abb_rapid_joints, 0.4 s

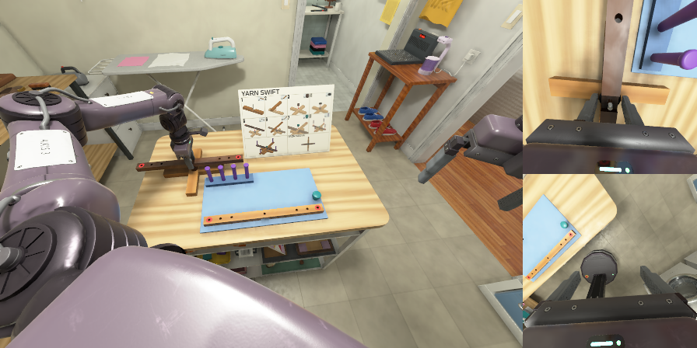R joints -32 146 54 103 -82 45 147, 454 -189 376, 0 0 -100, 0 -100 0, 110. L joints 99 71 -121 71 -70 10 36, 454 553 67, 0 0 -100, -82 -58 0, 43. Torso joints 777. Base. Head 28 51. Camera 123 38 642, 56 30 -78, 47 -88 0
T_ROB_R: MoveAbsJ [-31.9,146.5,54.0,103.1,-82.3,44.8,147.2], vmax, fine, tool0;
T_ROB_R: g_MoveTo 110.0;
T_ROB_L: MoveAbsJ [99.4,71.2,-121.3,70.7,-69.8,10.1,35.7], vmax, fine, tool0;
T_ROB_L: g_MoveTo 43.3;
Set_torso [776.8];
Set_base [0.0,0.0,0.0];
Set_head [28.2,50.6];

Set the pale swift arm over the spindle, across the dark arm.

T_ROB_R: MoveAbsJ [-31.8,146.4,54.0,103.2,-82.4,44.8,147.1], vmax, fine, tool0;
T_ROB_L: MoveAbsJ [107.0,73.4,-122.4,76.3,-75.6,8.5,37.8], vmax, fine, tool0;
T_ROB_L: g_MoveTo 48.3;
Set_base [0.0,-0.1,0.0];
